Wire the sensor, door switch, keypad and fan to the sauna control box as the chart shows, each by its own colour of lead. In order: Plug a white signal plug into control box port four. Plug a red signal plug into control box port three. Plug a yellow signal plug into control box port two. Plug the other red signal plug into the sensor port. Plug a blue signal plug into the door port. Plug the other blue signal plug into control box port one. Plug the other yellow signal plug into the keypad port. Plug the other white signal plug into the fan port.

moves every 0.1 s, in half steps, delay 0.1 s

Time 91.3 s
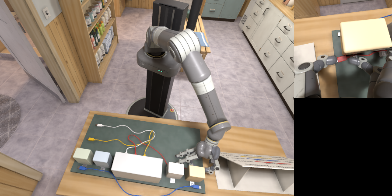C551 R579714304484586451405499531032t500471658i530624657m500527660r470625657e539580380

hold
Rt500499501
hold
Rt500504501m500495500
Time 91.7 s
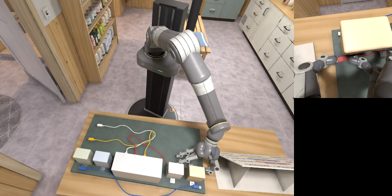C551 R579714304484586451405500531032t500471657i530624657m500527660r470625656e539581379

hold
Rt500504501m500495500
Rt500498501m500495500
Rt500498500m500499499
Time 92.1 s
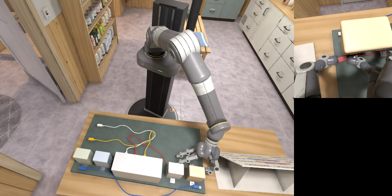C551 R580714304484586451405500531025t500474658i530624657m500522660r470625656e539581379

Rt500502499i500498502m500495497r500497503
Rt500505498i500494505m500491495r500493506
Rt500507497i500493506m500488494
Ri500492506r500493506
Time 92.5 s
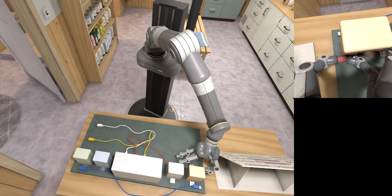C551 R579714304484586451405500531024t500473657i530621660m500521660r470623658e539581379

Rt500508497i500492506m500488495r500492506
Ri500492506
Ri500492506r500492506
Rt500509497i500492506r500492506
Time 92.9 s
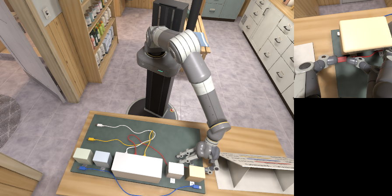C551 R579714304483586451405499532023t500473658i530617663m500520660r470620660e540581379

R500500500
R498488503
R495470511i500492505r500492506
R486448524t500509496i500492505m500487494r500492505
R479432544498496499500i500492505r500492505
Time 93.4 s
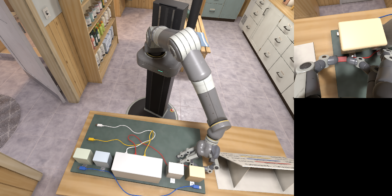C551 R579711306483586451405499531022t500474658i530611667m500520660r470614665e539578381

R480428564500490500500i500492505r500492505
R492438579501480503500i500492505r500492505e473424547
R512460593500462507500i500493504r500492505e481438545
R530486601499448512500r500491504e495456535
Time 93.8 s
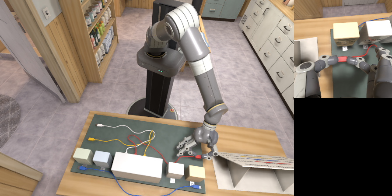C551 R575697319487585449403500523022t500475658i530601673m500520660r470604671e533561390

R537518598499444512500e501484516
R532546580500454510500r500495502e505514489
R518574544501474506500
R508584513
